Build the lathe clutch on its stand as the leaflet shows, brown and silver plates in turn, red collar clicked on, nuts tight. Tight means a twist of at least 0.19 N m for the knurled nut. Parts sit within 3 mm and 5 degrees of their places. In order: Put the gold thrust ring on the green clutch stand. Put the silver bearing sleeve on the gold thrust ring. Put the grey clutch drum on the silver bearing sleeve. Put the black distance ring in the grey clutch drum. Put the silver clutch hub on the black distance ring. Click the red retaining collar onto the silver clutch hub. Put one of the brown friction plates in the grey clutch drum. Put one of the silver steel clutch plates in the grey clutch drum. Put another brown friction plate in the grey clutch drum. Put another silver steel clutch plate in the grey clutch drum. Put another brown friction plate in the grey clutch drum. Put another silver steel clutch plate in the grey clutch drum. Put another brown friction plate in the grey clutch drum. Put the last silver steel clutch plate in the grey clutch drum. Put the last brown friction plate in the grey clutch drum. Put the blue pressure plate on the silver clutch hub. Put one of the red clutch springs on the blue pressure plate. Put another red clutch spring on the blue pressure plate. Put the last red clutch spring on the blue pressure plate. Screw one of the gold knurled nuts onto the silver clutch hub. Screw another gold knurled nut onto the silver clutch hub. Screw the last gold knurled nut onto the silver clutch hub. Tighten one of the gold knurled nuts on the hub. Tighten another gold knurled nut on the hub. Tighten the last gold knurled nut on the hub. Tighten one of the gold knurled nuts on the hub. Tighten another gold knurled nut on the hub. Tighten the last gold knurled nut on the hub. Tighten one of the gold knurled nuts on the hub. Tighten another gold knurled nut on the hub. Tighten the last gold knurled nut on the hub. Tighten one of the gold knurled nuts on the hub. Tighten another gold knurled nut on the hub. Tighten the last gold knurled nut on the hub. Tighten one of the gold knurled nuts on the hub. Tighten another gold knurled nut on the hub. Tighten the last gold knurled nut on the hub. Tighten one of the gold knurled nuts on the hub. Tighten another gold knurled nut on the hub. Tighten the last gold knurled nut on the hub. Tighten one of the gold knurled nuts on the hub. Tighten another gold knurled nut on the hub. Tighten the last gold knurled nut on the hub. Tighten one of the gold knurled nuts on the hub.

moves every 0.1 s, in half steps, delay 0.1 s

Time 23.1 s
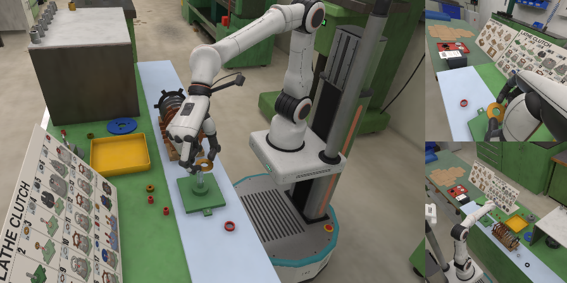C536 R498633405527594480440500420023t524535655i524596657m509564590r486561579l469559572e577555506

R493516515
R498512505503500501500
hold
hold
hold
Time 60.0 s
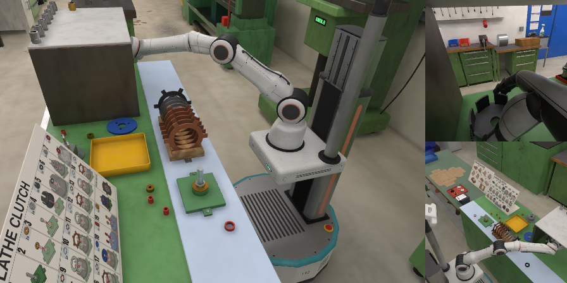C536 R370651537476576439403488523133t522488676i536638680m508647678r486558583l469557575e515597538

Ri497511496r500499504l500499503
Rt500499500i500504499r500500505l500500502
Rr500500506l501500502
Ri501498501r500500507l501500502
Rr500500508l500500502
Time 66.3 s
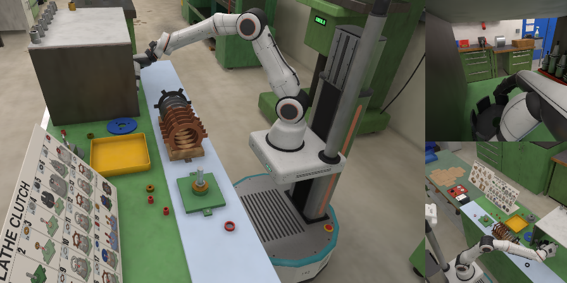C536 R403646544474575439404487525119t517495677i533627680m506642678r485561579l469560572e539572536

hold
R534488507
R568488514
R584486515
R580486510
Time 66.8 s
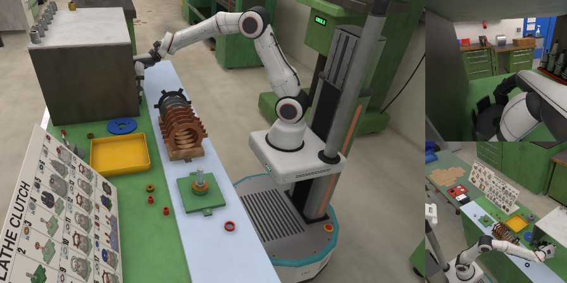C536 R409647546475575439404488524119t517495677i533628680m507643678r485561579l469560572e543569536

R578490505
R583490501
R583486495
R579480490499494498500
R568466487499490498500
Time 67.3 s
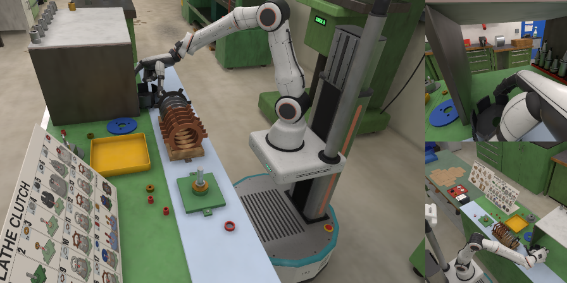C536 R431646546474575439404487525119t517495677i533628680m506643678r485561579l469560572e558561531

R559450486499484498500
R543430485497478499500
R532416483497472499500
R524402477497468499500
R520394472497464499500
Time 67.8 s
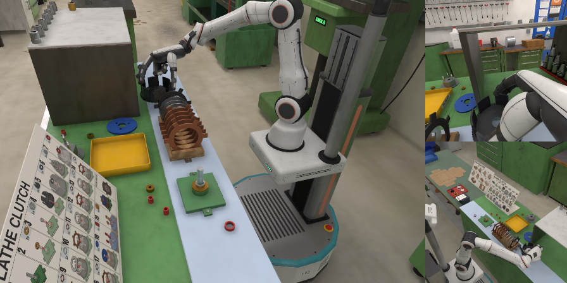C536 R445634542484575436401488510119t517495677i533628680m506643678r485561579l469560572e566558527

R519400462497464499500
R522408452497462499500
R525422438497462499500
R526438428496464499500
R530452416496464501500
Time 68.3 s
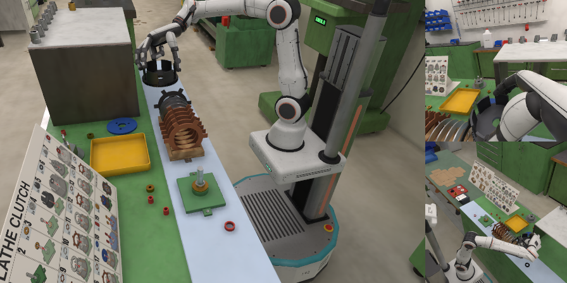C536 R452611530507575435403489478119t517495677i533628680m506643678r485561579l469560572e564558527

R534464408496466501500
R535476405497468499500
R536484401497470499500
R535490399497472499500
R535492399498472501500
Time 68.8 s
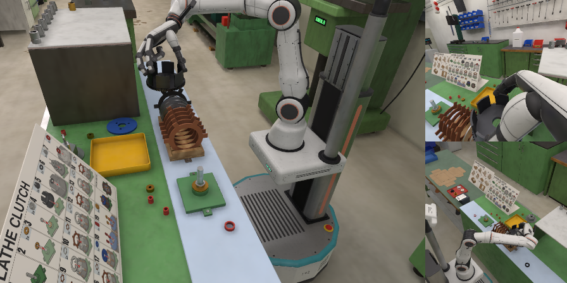C536 R461605505526575439414489449119t517495677i533628680m506643678r485561579l469560572e564558523

R534490402498474501500
R533490400497476499500
R534490397497476499500
R534488397498476501500
R533488400498476501500
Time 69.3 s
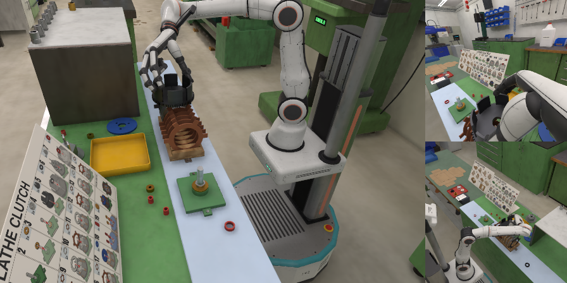C536 R471605478540575448429490430119t517495677i533628680m506643678r485561579l469560572e566557517

R534490402497478499500
R533492400497478499500
R535492399496478501500
R534496402496478501500
R533500400497478499500
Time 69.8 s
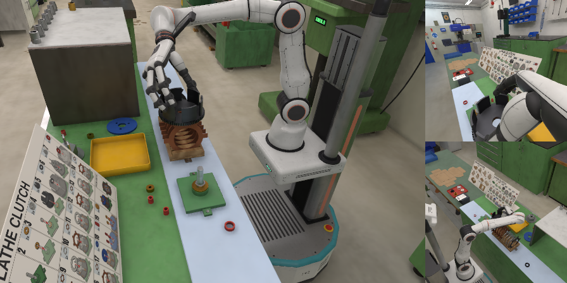C536 R480606451551575459447490416119t517495677i533628680m506643678r485561579l469560572e564557512

R532506402497478499500
R533510406498478501500
R532516409496478501500
R531522413496480499500
R528526427497484499500
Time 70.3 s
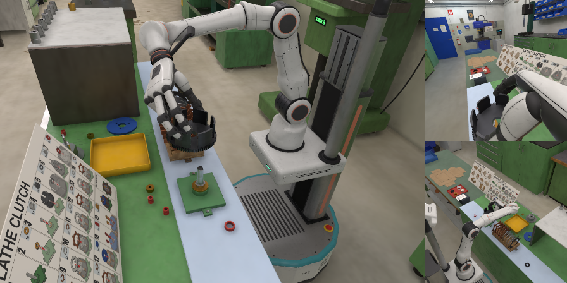C536 R490610424559575472468490406119t517495677i534628680m506643678r485561579l469560572e557560504

R522526442498488501500
R515522459496492501500
R510518475496494499500
R505510490
R500504500
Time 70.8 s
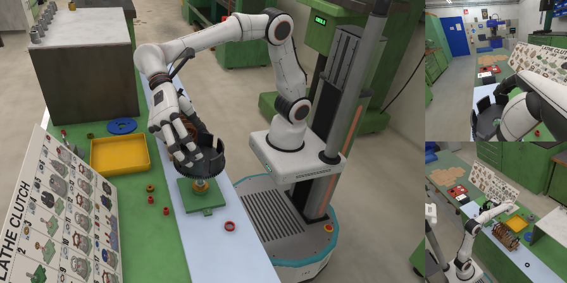C536 R495619409563575479480489403119t517495677i534628680m506643678r485561579l469560572e551563497

R499496504
hold
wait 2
R499490503
R499490504
hold
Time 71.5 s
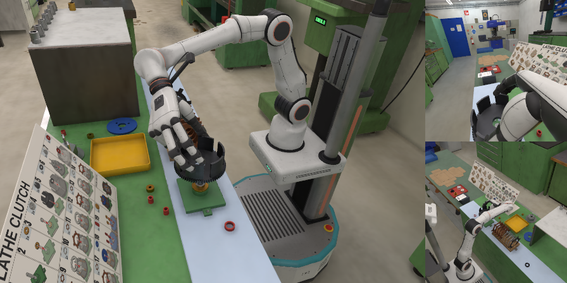C536 R495621409563574478479489403119t517495677i533628680m506643678r485561579l469560572e550563497

hold
R498488505
hold
hold
R499496504498502501500
R499506504497502499500
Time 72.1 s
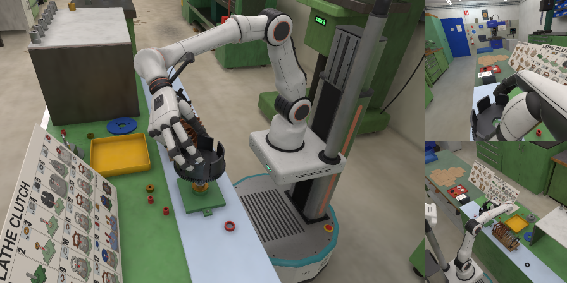C536 R495621409563574478479489403119t517495677i533628680m506643678r485561579l469560572e550563497

R499520504
R499532504499500498500
R499536504
R499538504
R499530504
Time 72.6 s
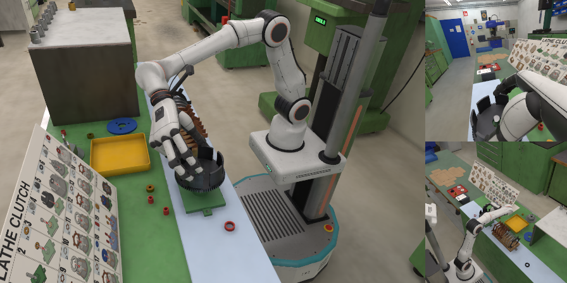C536 R495631409564573477478488403119t517495677i533628680m506643678r485561579l469560572e549564497

R499522504
R499508503
R496498501
R498492501
R501492502
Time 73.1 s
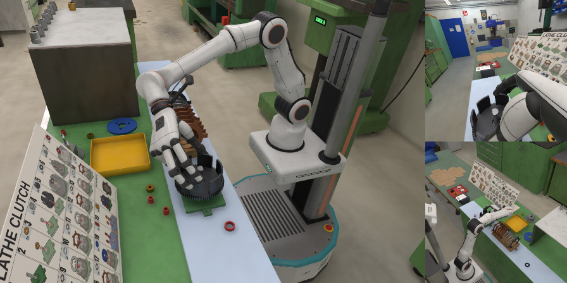C536 R495638409564573477478488403119t516495677i533628680m506643678r485561579l469560572e547566496

R503492503
hold
R501492504
R502492506
R503494508
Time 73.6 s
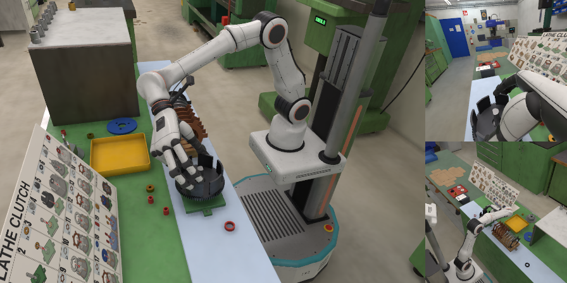C536 R495638409564573477478488403119t517495677i534628680m506643678r485561579l469560572e547565496

R500494506
R498492505
R496488506
R495488504
R495490504
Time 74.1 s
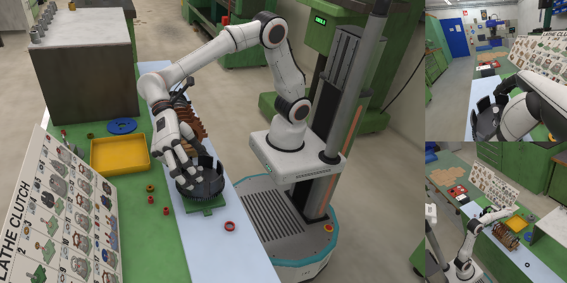C536 R495639410564573477478488403119t516495677i534628680m506643678r485561579l469560572e547565496

R496490501
R498492501
R499494503
R501498504
R501498504
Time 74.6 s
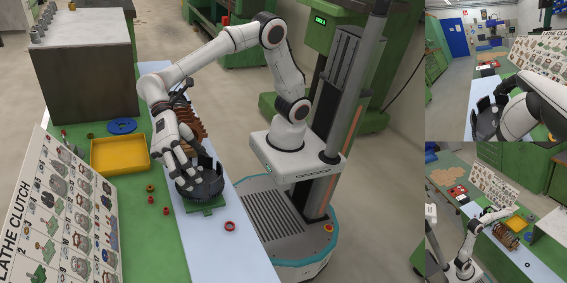C536 R495640409564573477478488403119t517495678i534628680m506643678r485561579l469560572e546566496

R501496504
hold
hold
R501500502t502518502i499494500m501488500
Rt499500500i499500500m500500501
R501498502500500500500t499499500i500501500m500501500
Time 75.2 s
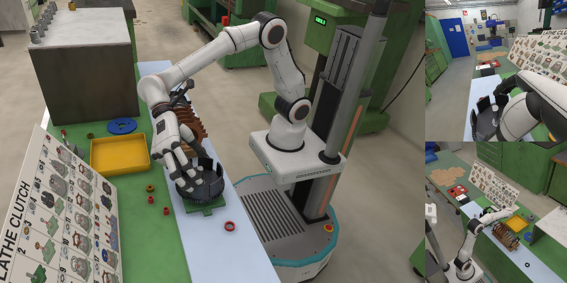C536 R495641409564573476478488403119t517495677i534628680m506643678r485561579l469560572e546566496

Rt500499500i500502500m500501500
Rt501500500i500503500m500502499
Rt501499500i500504500m500503500
Rt502495499i500514499m501504500r500498505l501498505
Rt504493498i500517497m502503500l500498504
Rt504494498i500513497r500497510l501497508
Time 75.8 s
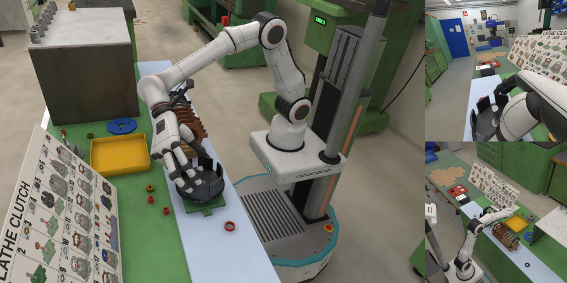C536 R495641409564573476478488403131t517490676i534636679m506648678r485560580l469559573e546566496

Rt502497499i500506499r501498509l500499505
Rm501500500r500500508l500501504
Rr500500507l501500502
Rr500500507l501500502
hold
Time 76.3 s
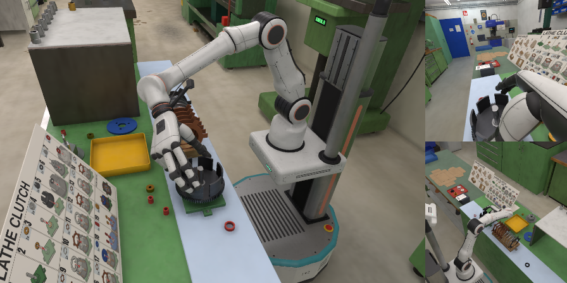C536 R495641409564573476478488403136t521484675i534649677m509649678r486558594l469557581e546566496

Rl500499502
Rr500500501
hold
Rl501500501
Rr500500499
hold
Rr500499498
Rr500499497
Rr500500497
Rr500500497
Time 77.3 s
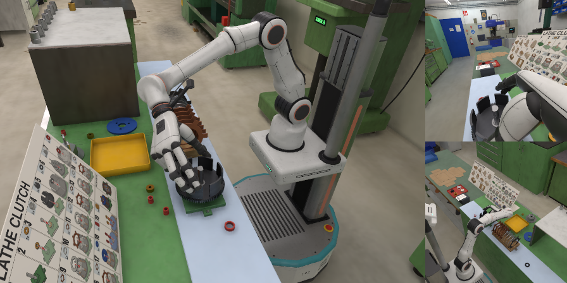C536 R495641409564573477478488403136t521484675i534649677m509649678r486556597l470556584e546566496

Rr500501497
hold
hold
hold
hold
hold
hold
hold
hold
hold
Rr500500501
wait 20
Rr499500500
hold
hold
hold
Rr500501500
hold
R503494503r501501500
R503488503
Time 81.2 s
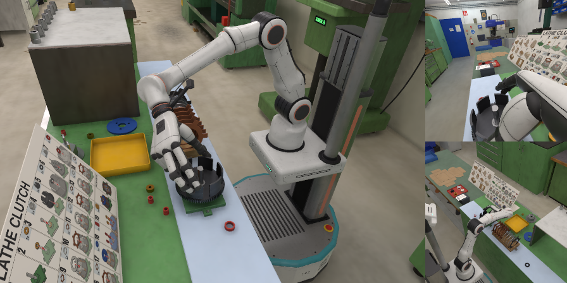C536 R495641409564573477478488403136t521484675i534649677m509649678r485557594l470556585e546566496

R501478502
R501472502r500499500
R503470501
R503474501
R501482502
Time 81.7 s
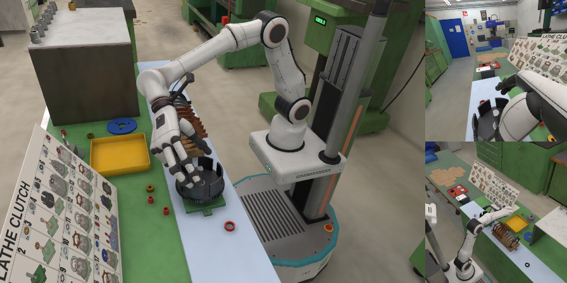C536 R495635409564573477478488403136t521484675i534649677m509649678r486557594l470556585e548565496

hold
hold
hold
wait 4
Ri497500500m499482499
Ri493500500m498444485
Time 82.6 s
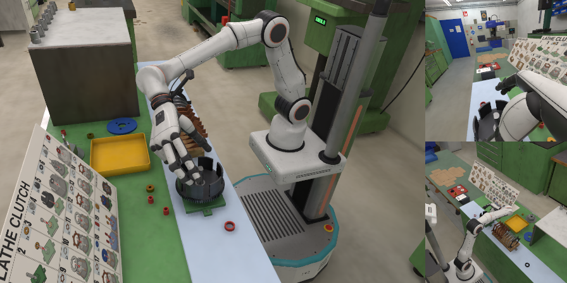C536 R495633409564573477478488403136t521484675i534649677m509649678r486557594l470556585e548565496

Ri490500499m499422452
Ri491499499m501439433
Rm502473448
Ri498500500
Rm500499494
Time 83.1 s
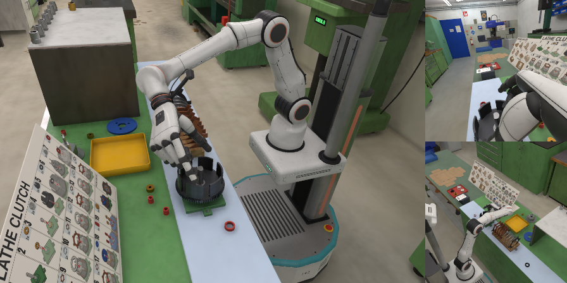C536 R495633409564573477478488403100t521484675i522648676m508563612r486557594l470556585e548565496

Rm500500498
hold
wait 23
R505490515503504501500t500508502i500491502
R507482532505510502500t500514502i500485502
R510470554506516506500t500516501i500484501
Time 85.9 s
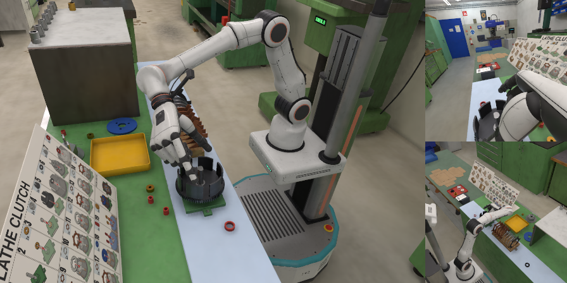C536 R495633410564573477477489403096t521486675i521646677m509562606r486557594l470556585e549564497

R513462574509522507500t500511500i500488500
R511456593510524509500t500509500i500489500
R506458604512524511500t500512500i500488500
R499464606510522511500t500512500i500488500
R494468606508520512500t500510500i500488495
